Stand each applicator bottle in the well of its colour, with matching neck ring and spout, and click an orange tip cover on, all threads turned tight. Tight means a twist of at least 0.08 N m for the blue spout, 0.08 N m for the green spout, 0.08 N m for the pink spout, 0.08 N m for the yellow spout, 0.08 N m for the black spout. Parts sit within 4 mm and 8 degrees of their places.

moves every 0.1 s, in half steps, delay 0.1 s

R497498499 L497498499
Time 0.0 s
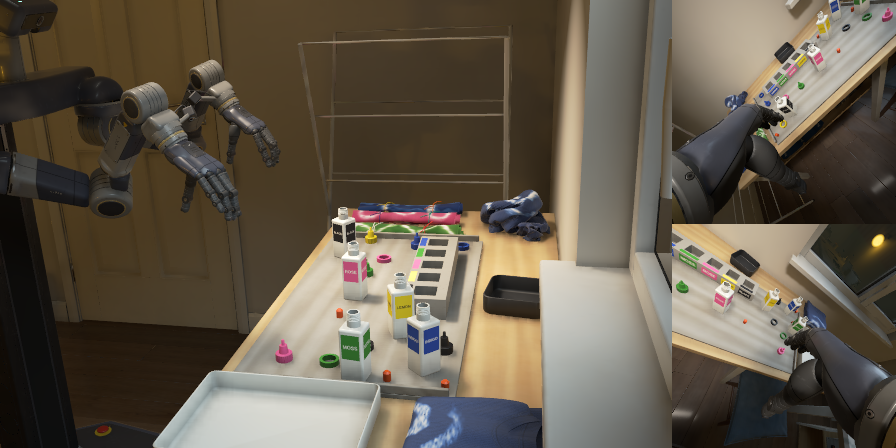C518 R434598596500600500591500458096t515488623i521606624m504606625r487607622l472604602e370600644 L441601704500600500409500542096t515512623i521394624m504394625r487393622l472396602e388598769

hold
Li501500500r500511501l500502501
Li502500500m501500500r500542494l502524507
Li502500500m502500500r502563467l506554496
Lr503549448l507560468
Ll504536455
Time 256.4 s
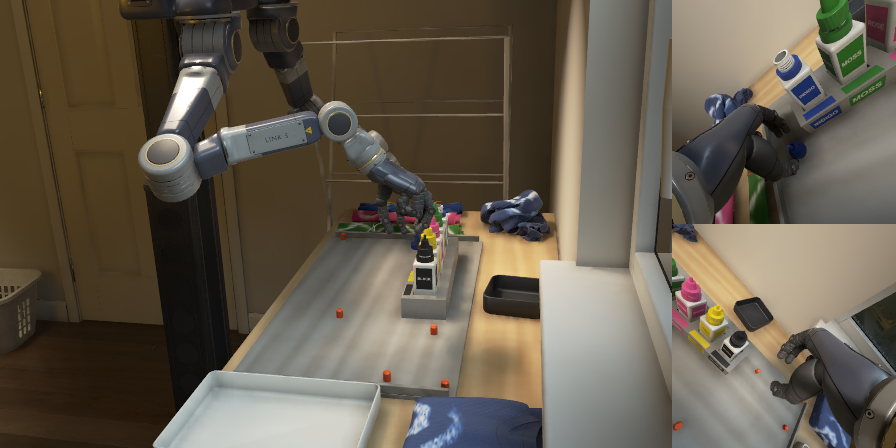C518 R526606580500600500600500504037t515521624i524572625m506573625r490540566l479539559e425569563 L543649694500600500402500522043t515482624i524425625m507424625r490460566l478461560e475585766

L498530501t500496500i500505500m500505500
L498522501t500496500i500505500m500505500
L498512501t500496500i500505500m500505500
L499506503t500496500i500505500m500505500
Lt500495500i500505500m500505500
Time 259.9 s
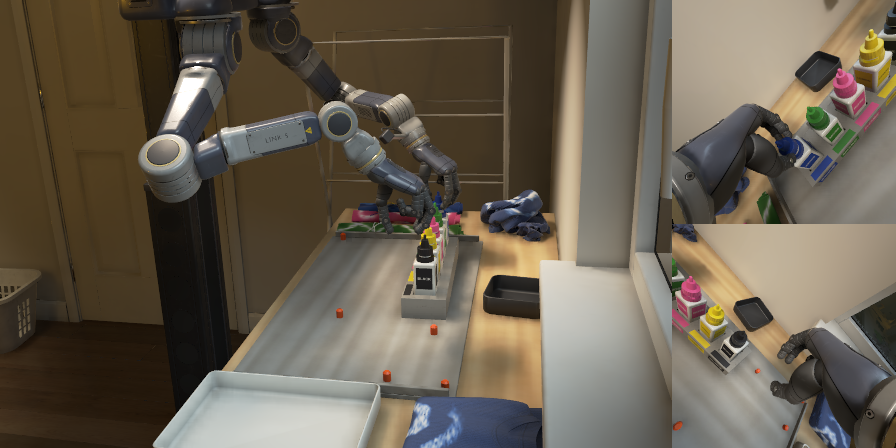C518 R526606580500600500600500504037t515521624i524572625m506573625r490540566l479539559e425569563 L554624671500600500416500555022t515473624i524436625m506436625r490457556l478458551e501577759

L497502504500534500500
L496502502501554502500
L496502502501570502500e550426524
L498502501500576500500
L499502503500574500500
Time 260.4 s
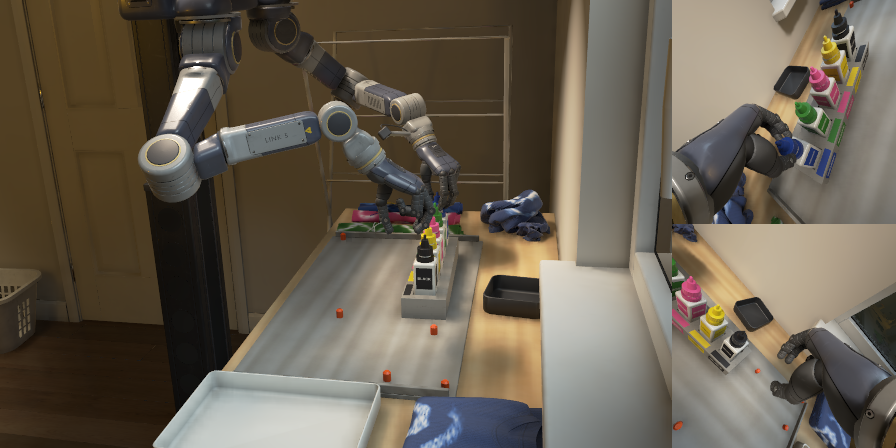C518 R526606580500600500600500504037t515521624i524572625m506573625r490540566l479539559e425569563 L554624671500600500445500584022t515473624i524436625m506436625r490457556l478458551e508565765

L499500503500574500500
L498500501500580500500
L498500501498584501500
L498500501498592501500
L498502501500604500500e553482410
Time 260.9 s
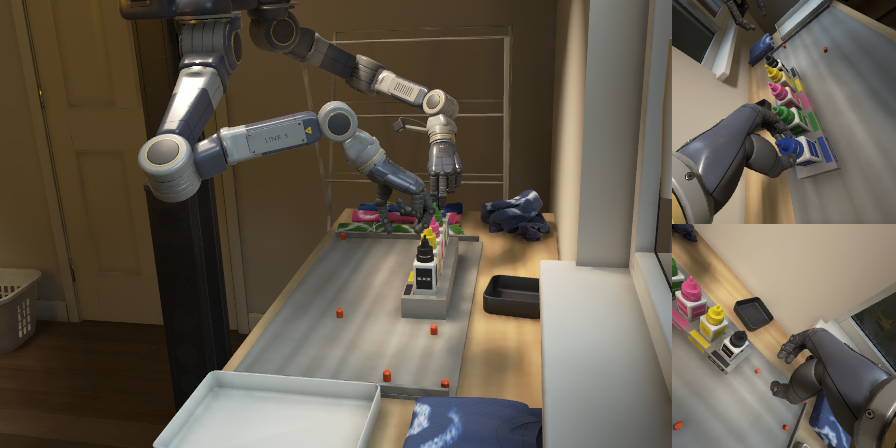C518 R526606580500600500600500504037t515521624i524572625m506573625r490540566l479539559e425569563 L554624672500600501508499600022t515473624i524436625m506436625r490457556l478458551e517559759

L498502501500610500500
L497500499500612500500
L497500499502612499500e537466371
L498502501501614497500
L498502501501614497500
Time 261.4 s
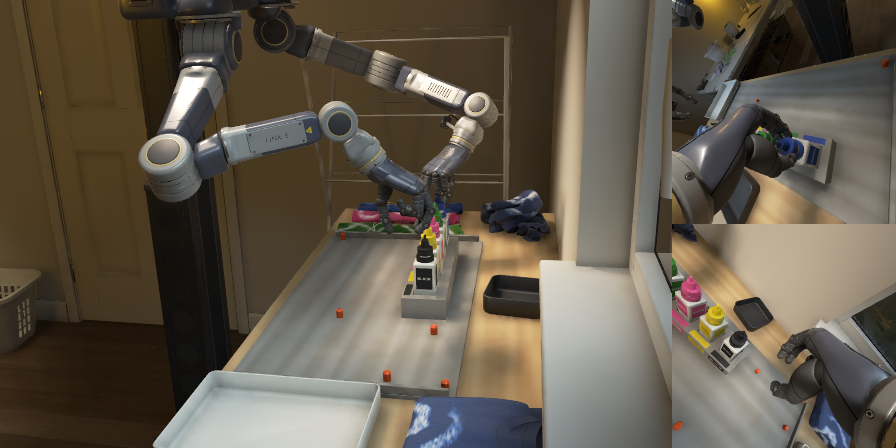C518 R526606580500600500600500504037t515521624i524572625m506573625r490540566l479539559e425569563 L554624672500600499588501548022t515473624i524436625m506436625r490457556l478458551e529552731

L496502502502612499500e498476391
L499500503502582499500
L500500504502538499500
hold
hold
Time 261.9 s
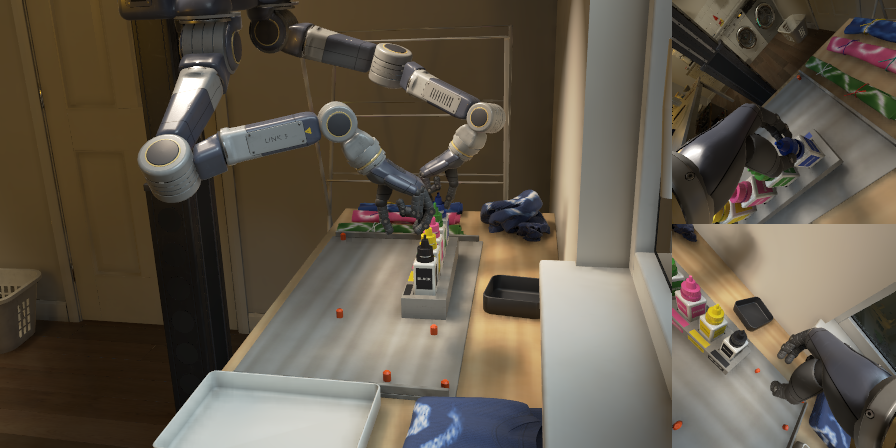C518 R526606579500600500600500504037t515521624i524572625m506573625r490540566l479539559e425569563 L554624671499600500592501461022t516473624i524436625m506436625r490457556l478458551e530547710

hold
hold
Lt502472490m500512495
L498500501t500486496i499507498m500506498
Lt500501500i500499500m499500500
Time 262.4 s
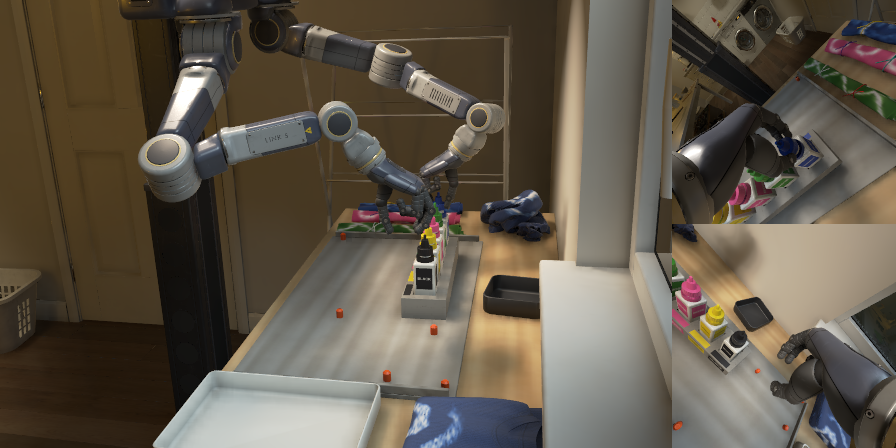C518 R526606579500600500600500504037t515521624i524572625m506573625r490540566l479539559e425569563 L554624672500600500592500461022t515473624i524436625m506436625r490457556l478458551e530547709

Lt500502500i500498500m500499500
L499500503500492500500t500502500i500497500m500497500
L499500503500456500500t500503500i500497500m500496500
L497500504499418498500t500505500i500493500m500493500r500501502l500501502
L497500504499400498500t500504500i500495500r500502504l500501503e504518590
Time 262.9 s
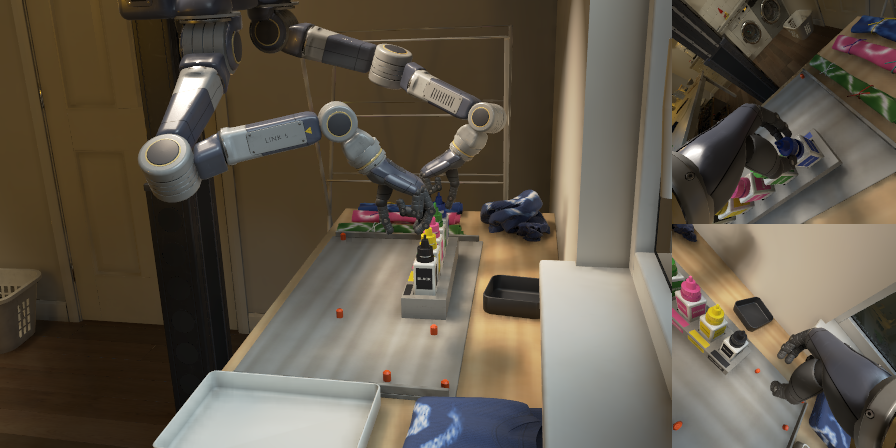C518 R526606579500600500600500504037t515521624i524572625m506573625r490540566l479539559e425569563 L554624671500600500597500474029t515476624i524432625m506432625r490457556l478458551e530548711

L496500506498398501500t500502500m501497500r500503504l501503504
L496498505498398501500r500501505l501502505e485522611
L496498502500398500500t500499500r500500504l500500503
L496498502500398500500r500500504l500500503
L496498502497398499500r500500502e453528601
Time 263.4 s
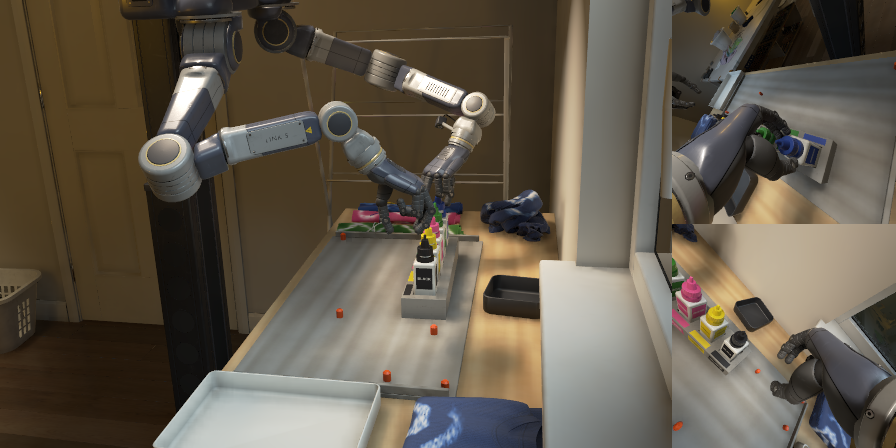C518 R526606580500600500600500504037t515521624i524572625m506573625r490540566l479539559e424569563 L554625672500600501583500556037t515480624i524428625m506427625r490460562l479461556e527554740

L498498501497398499500r500500502l500500502
L496500502500400500500
L496500502500408500500e466500556
L497498499498416501500e467512537
L497498499498422501500e465528520
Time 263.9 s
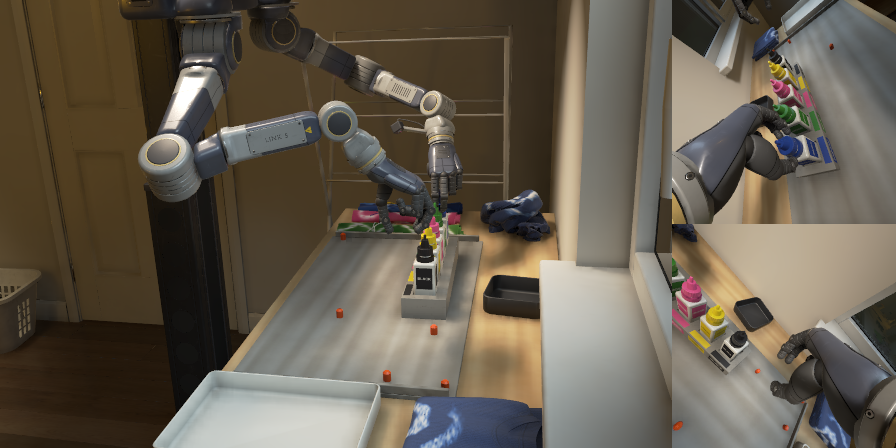C518 R526606580500600500600500504037t515521624i524572625m506573625r490540566l479539559e425569563 L554625672500600501494499600036t515479624i524428625m506427625r490459566l478461559e515559762

L497500499500426500500
L498500501500424500500
L498498501500416500500
L501498502502408499500
L501500502502402499500
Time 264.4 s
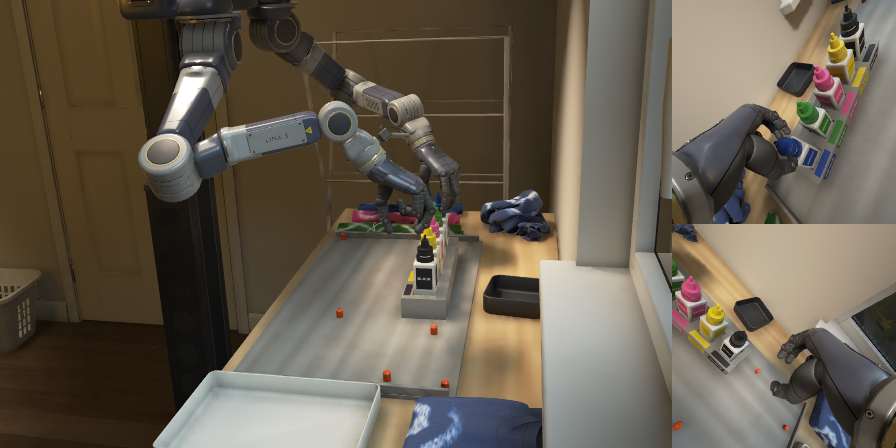C518 R526606580500600500600500504037t515521624i524572625m506573625r490540566l479539559e425569563 L553625671499600500428500569036t515479624i524428625m506427625r490459566l478461559e504571763

L501500502501424497500
L499500503501464497500
hold
hold
hold
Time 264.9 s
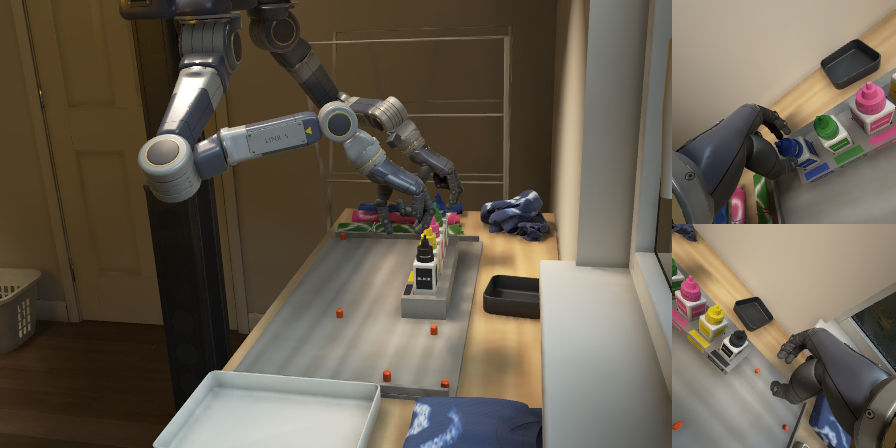C518 R526606579500600500600500504037t515521624i524572625m506573625r490540566l479539559e425569563 L554624671501600500403501523036t515479624i524428625m506427625r490459566l478461559e498583751

hold
L498500501501502502500t500495500i500505500m500504500
hold
Lt500495500i500505500m500504500
L496498502500502500500t500496500i500505500m500504500
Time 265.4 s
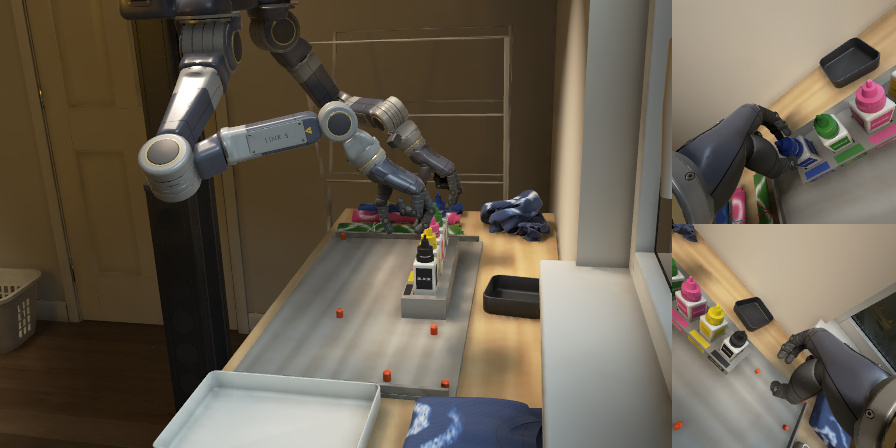C518 R526606580500600500600500504037t515521624i524572625m506573625r490540566l479539559e425569563 L554625671500600500403500524029t515475624i524431625m506430625r490459566l478461559e499582751

Lt500501500i500505500m500504500
Lt500499500i500501500m499500500
L499500503t501487496i499505498m500504498r500500499l501500499
L499500503500504500500t502475493i498509497m500508497r500500497l501500497
L498500501500514500500t503470489i498514495m500513495
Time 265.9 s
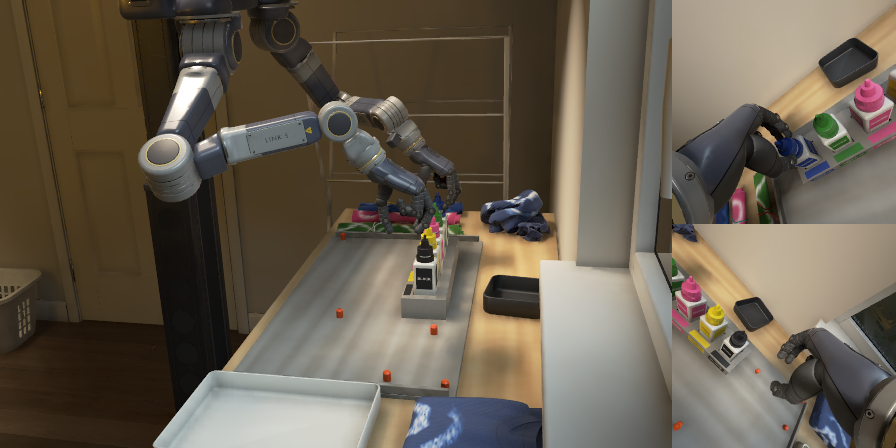C518 R526606580500600500600500504037t515521624i524572625m506573625r490540566l479539559e425569563 L554625672500600500403500525025t515474624i524435626m506433625r490459566l479461559e499582752

L498498501500530500500r500500497l501500497
L498500501500562500500i498515495m499514494r500500497e521458550
L496500502500590500500i497515495l500500498
L498500505500592500500r500500497l500500498
L500500504498584501500
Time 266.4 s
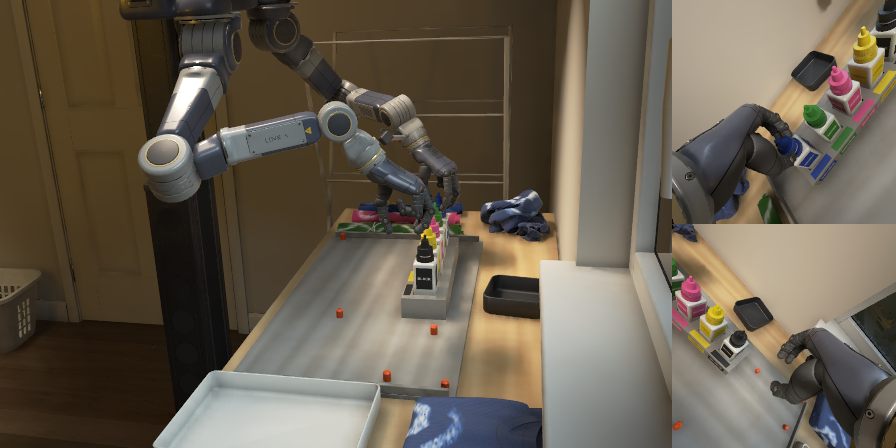C518 R526606580500600500600500504037t515521624i524572625m506573625r490540566l479539559e425569563 L553625671500600501424499565022t516471624i524435625m506434624r490460561l479460555e503573761

L499500503498578501500t501472490m500513495r500499497l500499498
L500498500500574500500
L500498500500574500500
L498500501498580501500r499499499l500499499
L497498499498588501500
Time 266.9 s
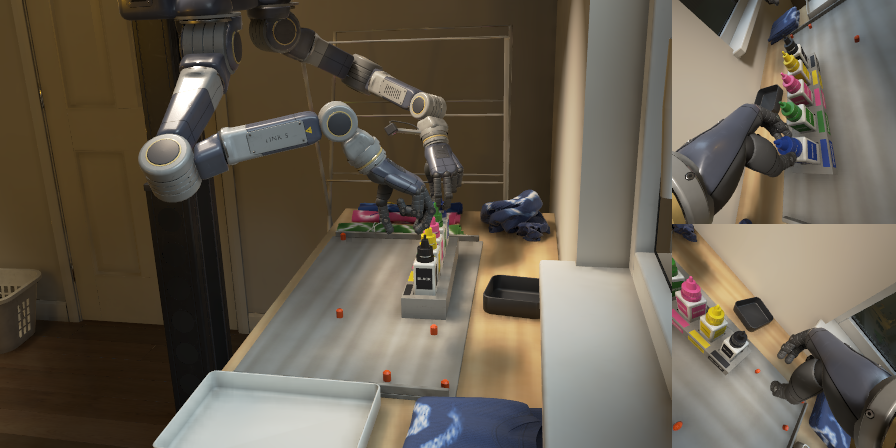C518 R526606580500600500600500504037t515521624i524572625m506573625r490540566l479539559e425569563 L554625672500600501488499599022t516471624i524435625m505434624r490459557l479460552e515559763

L497500499500596500500
L497500499500604500500r500499499e552478408
L497500499500610500500
L497500499499612498500
L497500499500610500500e533466375
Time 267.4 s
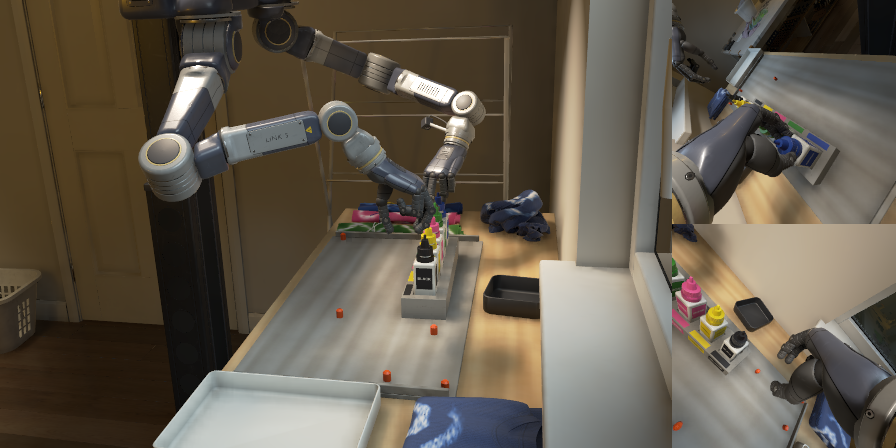C518 R526606580500600500600500504037t515521624i524572625m506573625r490540566l479539559e425568563 L554625672500600501565499576022t516471624i524435625m505434624r490458556l478459551e526555742

L498500501500610500500
L498500501499610498500
L497500504501610497500
L497500504502578499500e496482435
L500500504502534499500t500472489
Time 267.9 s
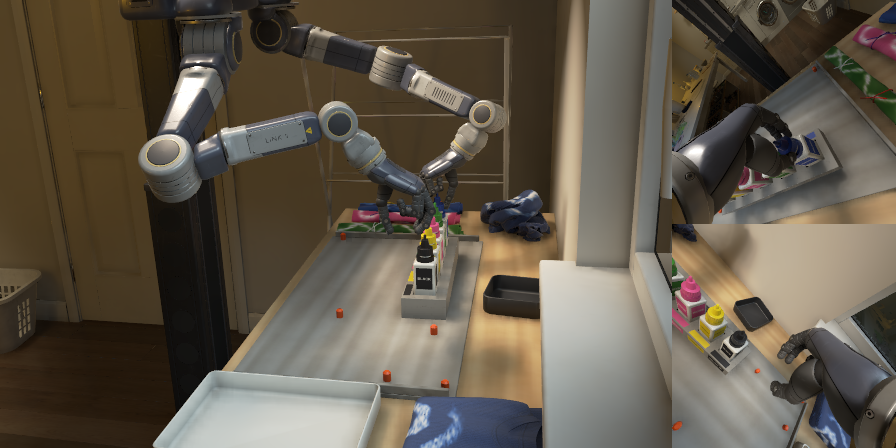C518 R526606579500600500600500504037t515521624i524572625m506573625r490540566l479539559e425569563 L554625671500600499596500473022t516471624i524435625m505434625r490458556l478459551e530549713

L501500506
hold
Lt501475491i498514496m500512496
Lt500488497i499506498m500506498
Lt500501500i500499500m500500499
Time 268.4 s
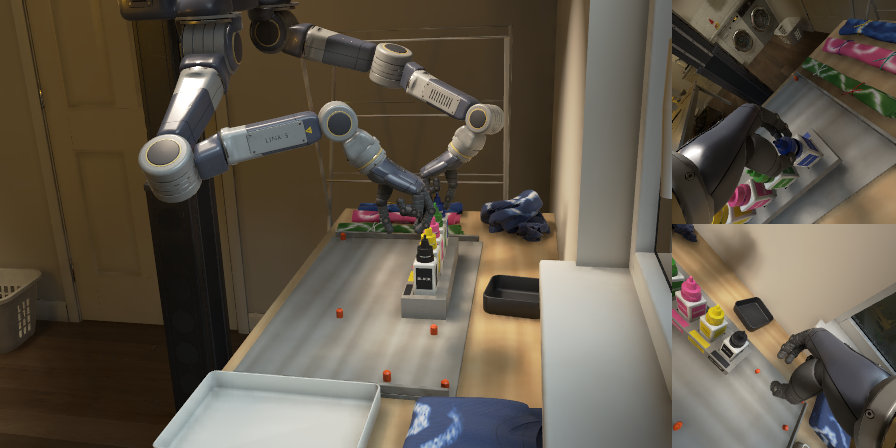C518 R526606580500600500600500504037t515521624i524572625m506573625r490540566l479539559e425569563 L554625672500600499591500459022t515471624i524435625m505434625r490458556l478459551e530547710

Lt500502500i500498500m500498500
L496500502500498500500t500502500i500497500m500497500
L496500502500468500500t500503500i500496500m500496500
L497498504500426500500t500506500i500495500m500495500r500502502l500501502
L500498504500402500500t500505500m501497500r500501504l500501503
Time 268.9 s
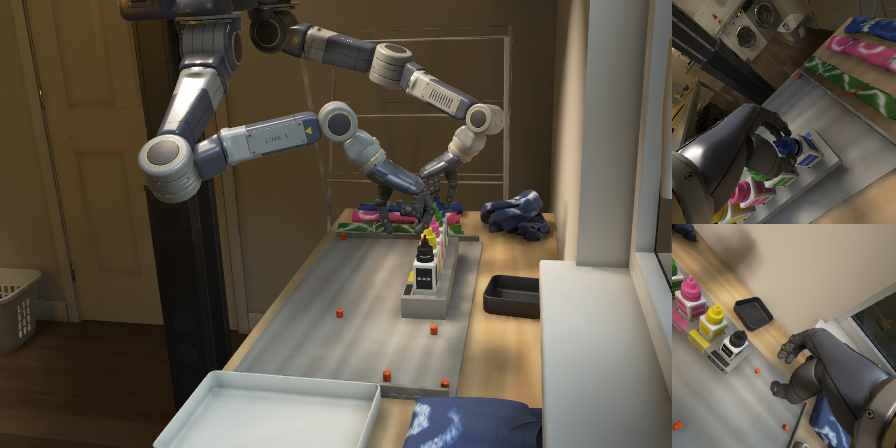C518 R526606579500600500600500504037t515521624i524572625m506573625r490540566l479539559e425569563 L554625671500600500595500468029t515475624i524431625m505430625r490458556l478459551e530548711

L500500504500396500500t500503500r500501503e496520597
L497498504499396498500r500501506l501501505
L497498504500398500500e474526612
L497498504498398501500r500500504l501501504
L496500502500398500500r500500502l500500502e454524604
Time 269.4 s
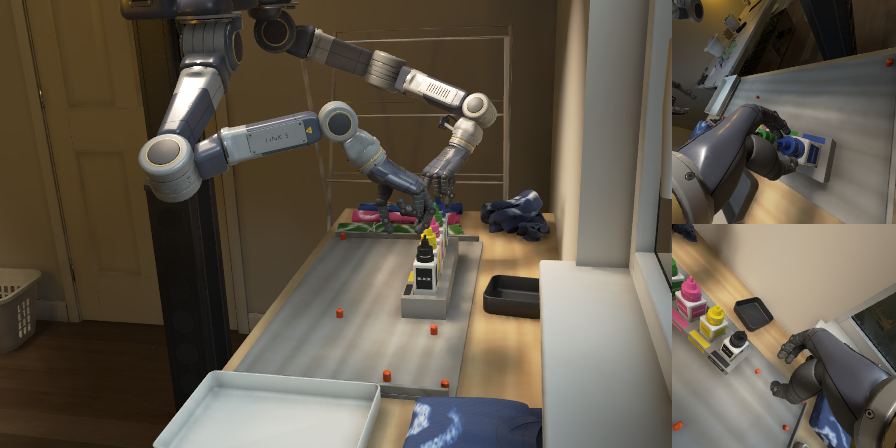C518 R526606580500600500600500504037t515521624i524572625m506573625r490540566l479539559e425569563 L554625672501600501586499551037t515479624i524427625m506427625r490460563l478460556e528554738

L498498501499398498500
L497498504499400498500r500500501
L496498502498406501500e462502562
L496500500498416501500e470504542
L498500501500422500500e465524524
